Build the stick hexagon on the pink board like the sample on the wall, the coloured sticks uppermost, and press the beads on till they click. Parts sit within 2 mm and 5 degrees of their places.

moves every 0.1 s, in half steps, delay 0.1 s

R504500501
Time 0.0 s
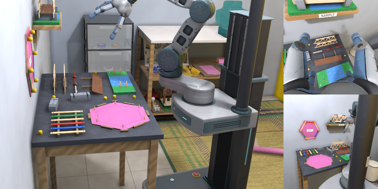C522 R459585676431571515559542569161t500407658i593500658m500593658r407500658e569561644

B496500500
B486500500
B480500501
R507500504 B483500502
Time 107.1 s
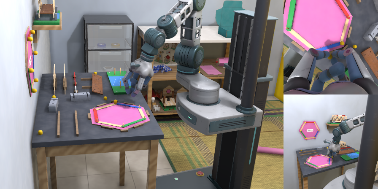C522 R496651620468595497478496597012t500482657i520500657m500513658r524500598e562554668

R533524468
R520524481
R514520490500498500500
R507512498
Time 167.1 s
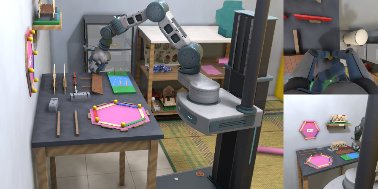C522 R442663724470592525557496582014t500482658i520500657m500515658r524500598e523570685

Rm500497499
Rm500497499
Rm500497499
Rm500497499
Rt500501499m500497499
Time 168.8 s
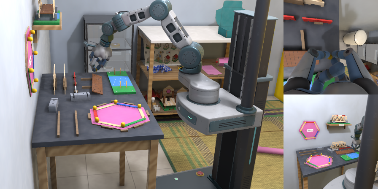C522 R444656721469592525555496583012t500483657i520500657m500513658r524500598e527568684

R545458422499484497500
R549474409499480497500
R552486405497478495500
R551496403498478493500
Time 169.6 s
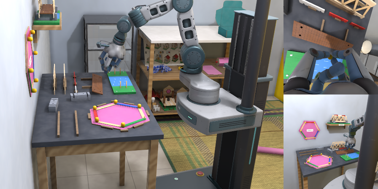C522 R463647683468594514529495596012t500483657i520500657m500513658r524500598e550556672

R550502400497472497500
R550502400497472497500
R549502402499472497500
R549502402498472499500
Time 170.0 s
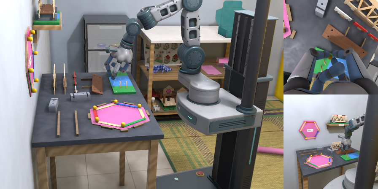C522 R472647662467594507509496599012t500483657i520500657m500513658r524500598e558554670

R549502402498472499500
R549502402498472499500
R549500402498472499500
R549500402497472501500e492500491
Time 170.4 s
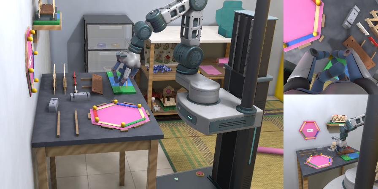C522 R482647642466594500489497599012t500483657i520500657m500513658r524500598e563554671

R549502402497474501500
R553502403497474501500
R549502402497474501500
R549502402499476504500
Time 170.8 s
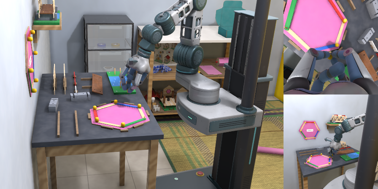C522 R492647621466594492470497595012t500483657i520500657m500513658r524500598e563553671

R549502402499478504500
R549506404499480502500
R547510408499482502500
R543516417499484504500e458502447
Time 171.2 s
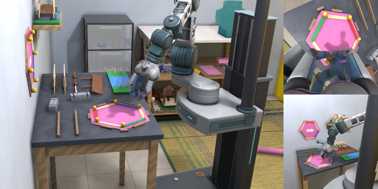C522 R501648600465593487456496590012t500483657i520500657m500513658r524500598e556553667

R536524432499486504500e458502447
R526530449497490501500e468502448
R520532464498494499500
R514528481
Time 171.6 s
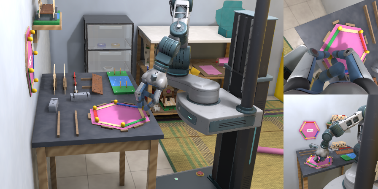C522 R507653587465592483449496586012t500483657i520500657m500513658r524500598e549554657

R509522490
R505512497
hold
hold
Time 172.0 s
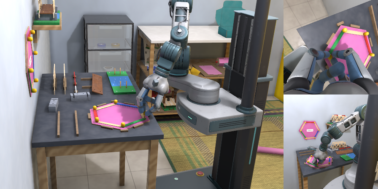C522 R509657585465592483448497585012t500483657i520500657m500513658r524500598e548554652

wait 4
R502502501
R499504502
hold
R501504503
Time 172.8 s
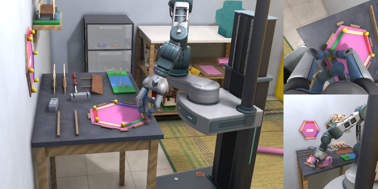C522 R508657585465592482448497585012t500483657i520500657m500513658r524500598e548554652

R504506501
R502508501
R503508499
R502508501
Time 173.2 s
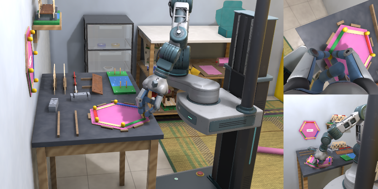C522 R508658585465592482448497585012t500483657i520500657m500513658r524500598e547554652

R504508501
R502508501
R502506501
hold
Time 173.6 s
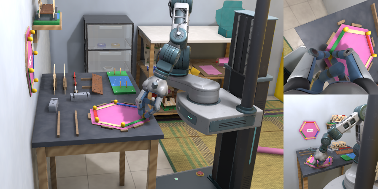C522 R508659585465592483448497585012t500483657i520500657m500513658r524500598e547554651

hold
hold
hold
hold
hold
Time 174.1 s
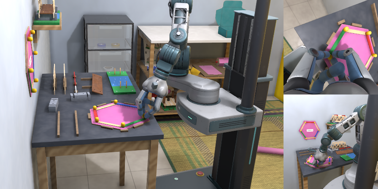C522 R508659585465592482448497585012t500483657i520500657m500513658r524500598e547554650

Rt500499501m500502500
Rt500500501
Rt500501501
Rt500501500m500502500
hold
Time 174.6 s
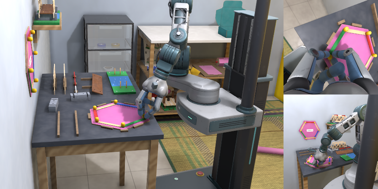C522 R508659585465592482448497585014t500483658i520500657m500515658r524500598e547554651

Rt500499500m500502500
Rm500502500
Rt500498500
Rt500499500m500502500
Rt500501500m500502500
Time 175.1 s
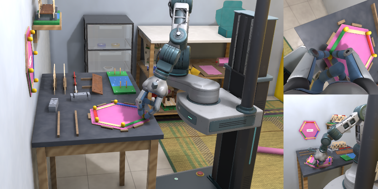C522 R508659585465592482448497585017t500482658i520500657m500517658r524500598e547554651

Rt500501500
Rm500502500
hold
R504502499
R505502497
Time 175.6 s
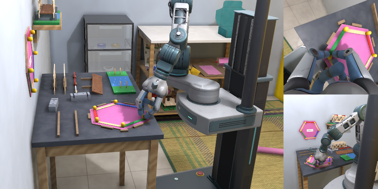C522 R508659585465592482448497585019t500482658i520500657m500520658r524500598e547554650

R505498497
R506494502
R509492505
R514494509497500501500
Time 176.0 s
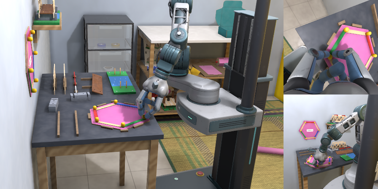C522 R509659585465592482448497585019t500482658i520500657m500520658r524500598e547554651

R518496510
R520500510498498499500
R515502507496498499500
R511506505
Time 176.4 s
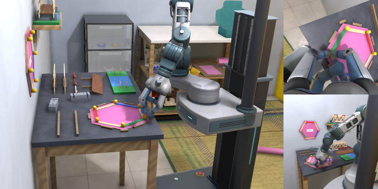C522 R511658586465592481448498585019t500482658i520500657m500520658r524500598e549554654

R507506504498500499500
R504506501
R502510501
R502514501
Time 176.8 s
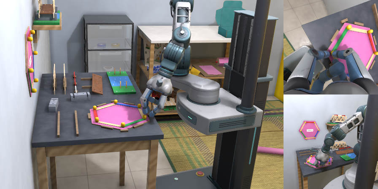C522 R513658587466592479447500585019t500482658i520500657m500520658r524500598e549554655

R502516501
R502518501
R503522503i500500501
R503526503
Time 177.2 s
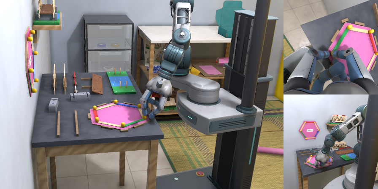C522 R512660586465591478447500585019t500482658i520500657m500520658r524500598e549554654

R503528503i499500503
R503532503i496500502
R503534503i494500501
Ri492500501
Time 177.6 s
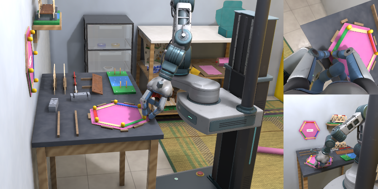C522 R512660586463590477448500585019t500482658i520500656m500520658r524500598e549554653

Ri492500500
Ri492500500
Ri493500501
R503530503t500493500i507500501m500505500r488500531
R503500503t500481500i521500501m500517500r443500558
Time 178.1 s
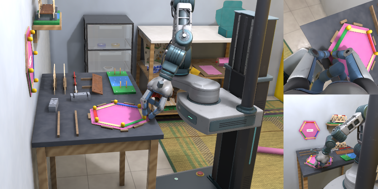C522 R512660586462589476448501585019t500482658i519500657m500520658r524500598e549554653

R503466503t500472500i537500499m500528500r439500553
R500434500504500493500t500468500i543500498m500535500r437500532
R504422501504500493500t500475500i526500499m500526499r452500510
R500418500505500491500i511500500
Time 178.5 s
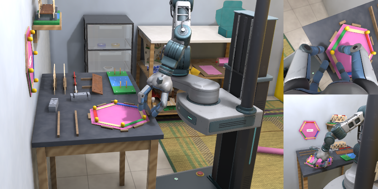C522 R513654587465591479447500585070t500455658i550500658m500544659r470500654e549554659

R501412498507500490500i500500501e487500521
R500408500507500490500
R501410498508500488500i499500500m500501500
R502418501507500490500
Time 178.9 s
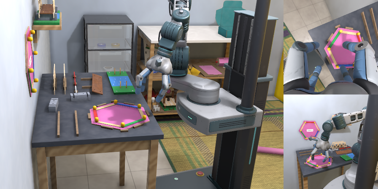C522 R512635587472594482447500585100t500441658i560500658m500559657r441500657e548554665

R502432501504500493500
R503452499503500497500
R503468499503502499500
R503484499
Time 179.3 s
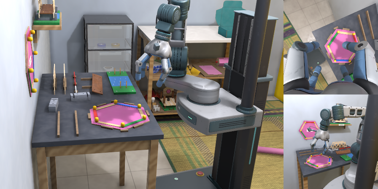C522 R512621587478596485447501585100t500441658i560500657m500560657r441500657e546554665

hold
hold
R504502501500500500500
hold
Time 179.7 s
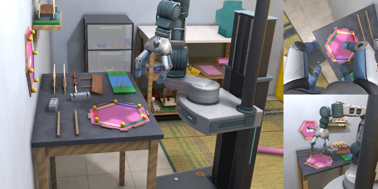C522 R512619587478597486447500585100t500441658i560500657m500560657r441500657e546554664

hold
hold
hold
hold
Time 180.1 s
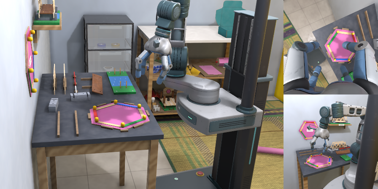C522 R512619587478597486447501585100t500441658i560500657m500560657r441500657e546554664

hold
hold
hold
hold
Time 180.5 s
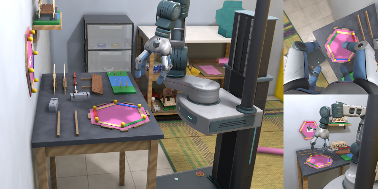C522 R512619587478597486447501585100t500441658i560500657m500560657r441500657e546554664

done
